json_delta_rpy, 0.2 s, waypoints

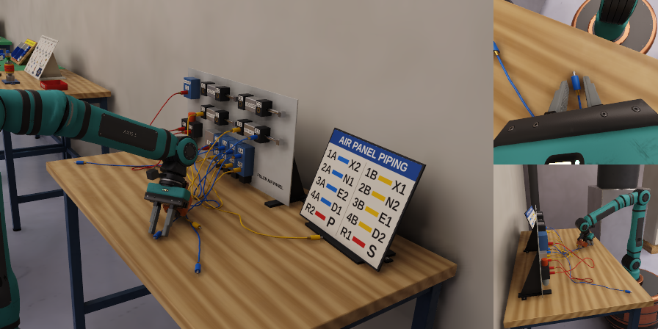R 454 110 17, -35 -42 -84, -76 65 0, 29. Base. Camera 193 -1059 617, 38 87 -32, 92 -38 5

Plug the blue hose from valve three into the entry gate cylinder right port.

{"arm": {"position": {"x": -0.5, "y": 0.3, "z": -0.1}, "rotation": {"roll": -0.1, "pitch": 0.1, "yaw": 0.0}, "grip": 0.00}}
